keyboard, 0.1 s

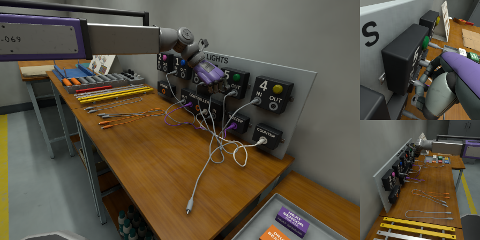R 161 217 666, 35 89 29, 64 0 -77, 0, tips 18 38 105, 19 57 103, 7 32 70, -8 29 63, -17 31 56. Base. Camera 390, 3 46 89, 100 -6 0

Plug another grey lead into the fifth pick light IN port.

> r1
